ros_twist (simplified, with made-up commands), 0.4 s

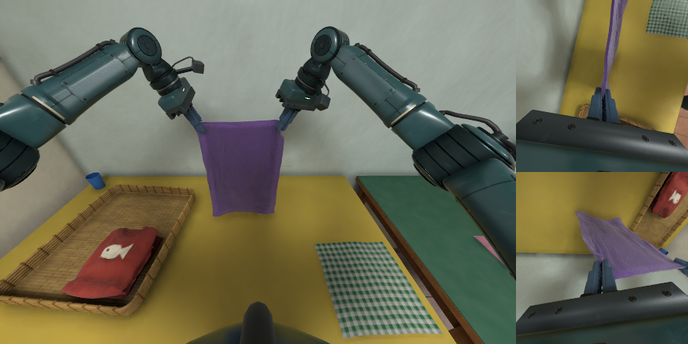R 610 -70 415, 22 38 -90, -49 84 23, 4. L 608 167 412, 22 -37 -90, -97 -4 -22, 3. Base. Head 0 36. Camera 117 0 607, 81 0 -59, 0 -100 0

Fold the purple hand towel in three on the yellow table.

right_twist: {linear: {x: 0.004, y: -0.001, z: -0.005}, angular: {x: 0.00, y: -0.01, z: -0.02}}
right_gripper: {position: 0.000}
left_twist: {linear: {x: 0.008, y: -0.001, z: -0.003}, angular: {x: 0.00, y: 0.00, z: 0.00}}
left_gripper: {position: 0.000}
cmd_vel: {linear: {x: 0.000, y: 0.000}, angular: {z: 0.000}}
head: {pan: 0.00, tilt: 0.00}
